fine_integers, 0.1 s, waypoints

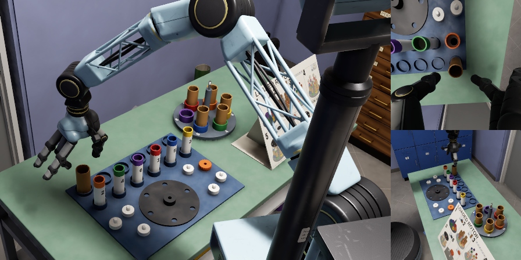R 632 494 1013, 0 -1 -100, -41 91 -1, 70, tips 0 -48 176, 30 124 158, 0 46 178, -30 124 157. Camera -464 525 2007, 74 -26 -62, -25 -96 10
63156,49388,101313,6505,-30710,128,7003,0,-4776,17583,3034,12361,15803,0,4557,17797,-3034,12429,15711

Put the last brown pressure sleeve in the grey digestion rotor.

63231,49295,100109,6414,-30751,85,6296,0,-4276,17583,3034,12549,15622,0,4057,17797,-3034,12432,15706
